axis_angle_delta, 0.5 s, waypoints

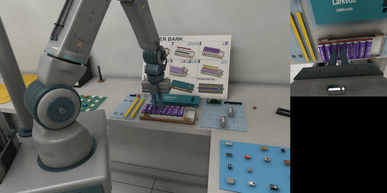R 385 249 43, 1 0 -100, 88 -47 0, 13. Base. Camera 221 -529 501, 13 88 -46, 98 -19 -8

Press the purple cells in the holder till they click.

position: -3.6 2.0 0.3; rotation: 0.21 0.39 0.89 0.5; gripper: 1.3
base: 0.0 0.0 0.0
